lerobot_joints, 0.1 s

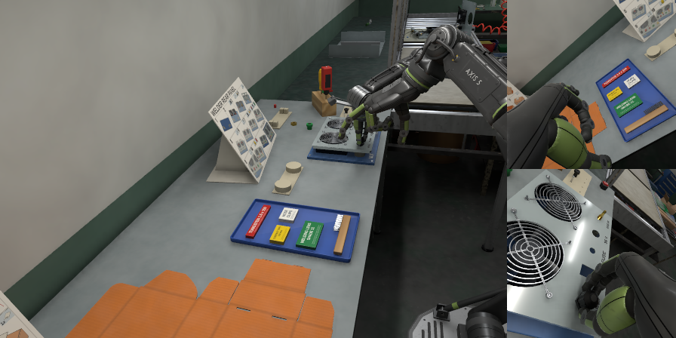R joints 91 37 -104 89 74 -109 152, 495 -283 75, 0 0 -100, -17 -98 0, 20, tips 14 27 124, 24 63 125, 6 63 125, -10 43 56, -22 41 51. L joints 127 69 -91 123 90 -89 54, 403 266 329, -1 -1 -100, -100 1 1, 61, tips 14 -6 125, 19 -31 88, 4 -132 119, -9 -33 68, -19 -34 62. Torso joints 429. Base. Camera 373 1095 690, 33 -82 -47, -94 -34 -7
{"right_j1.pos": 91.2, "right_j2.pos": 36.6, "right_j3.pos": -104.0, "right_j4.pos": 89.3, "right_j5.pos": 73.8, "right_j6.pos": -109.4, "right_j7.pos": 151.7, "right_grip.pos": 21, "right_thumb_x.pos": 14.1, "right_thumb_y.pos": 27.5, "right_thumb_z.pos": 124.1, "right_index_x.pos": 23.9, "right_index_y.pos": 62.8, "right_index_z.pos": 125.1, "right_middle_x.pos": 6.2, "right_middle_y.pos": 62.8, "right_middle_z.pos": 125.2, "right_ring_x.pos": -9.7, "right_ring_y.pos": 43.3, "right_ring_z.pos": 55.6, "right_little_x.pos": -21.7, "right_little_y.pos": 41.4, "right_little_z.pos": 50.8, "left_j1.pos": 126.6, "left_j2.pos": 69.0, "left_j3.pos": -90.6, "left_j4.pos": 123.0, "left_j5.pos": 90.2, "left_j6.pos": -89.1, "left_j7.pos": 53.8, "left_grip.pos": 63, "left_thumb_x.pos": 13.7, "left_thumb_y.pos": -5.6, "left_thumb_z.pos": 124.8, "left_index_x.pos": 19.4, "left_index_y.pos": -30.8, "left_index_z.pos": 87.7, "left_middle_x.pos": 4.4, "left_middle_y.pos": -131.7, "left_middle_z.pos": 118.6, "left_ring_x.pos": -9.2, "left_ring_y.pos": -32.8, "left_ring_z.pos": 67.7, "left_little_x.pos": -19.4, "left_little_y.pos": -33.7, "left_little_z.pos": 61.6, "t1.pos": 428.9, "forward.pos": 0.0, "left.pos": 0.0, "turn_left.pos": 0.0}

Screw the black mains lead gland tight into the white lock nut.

{"right_j1.pos": 92.4, "right_j2.pos": 36.1, "right_j3.pos": -105.8, "right_j4.pos": 88.9, "right_j5.pos": 75.3, "right_j6.pos": -108.4, "right_j7.pos": 151.6, "right_grip.pos": 25, "right_thumb_x.pos": 13.6, "right_thumb_y.pos": 24.4, "right_thumb_z.pos": 124.1, "right_index_x.pos": 23.9, "right_index_y.pos": 65.8, "right_index_z.pos": 125.1, "right_middle_x.pos": 6.8, "right_middle_y.pos": 65.8, "right_middle_z.pos": 125.2, "right_ring_x.pos": -9.9, "right_ring_y.pos": 43.6, "right_ring_z.pos": 55.4, "right_little_x.pos": -21.3, "right_little_y.pos": 41.3, "right_little_z.pos": 50.8, "left_j1.pos": 126.9, "left_j2.pos": 68.9, "left_j3.pos": -91.0, "left_j4.pos": 122.9, "left_j5.pos": 90.2, "left_j6.pos": -89.0, "left_j7.pos": 53.8, "left_grip.pos": 63, "left_thumb_x.pos": 13.8, "left_thumb_y.pos": -5.3, "left_thumb_z.pos": 124.8, "left_index_x.pos": 19.4, "left_index_y.pos": -30.8, "left_index_z.pos": 87.6, "left_middle_x.pos": 4.4, "left_middle_y.pos": -131.7, "left_middle_z.pos": 118.7, "left_ring_x.pos": -9.7, "left_ring_y.pos": -32.6, "left_ring_z.pos": 67.1, "left_little_x.pos": -18.4, "left_little_y.pos": -33.8, "left_little_z.pos": 62.1, "t1.pos": 428.7, "forward.pos": -0.1, "left.pos": 0.0, "turn_left.pos": 0.0}
